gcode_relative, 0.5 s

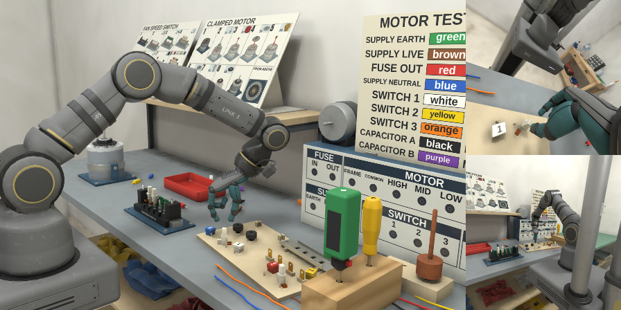R 443 -64 75, 0 0 -100, -76 65 0, 9, tips 13 24 105, 13 55 105, 5 37 62. Base. Camera -135 -810 442, 61 76 -23, 78 -63 0

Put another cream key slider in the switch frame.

G91 G1 X0.7 Y-1.3 Z-26.4 A0.0 B0.0 C0.0 S9.2
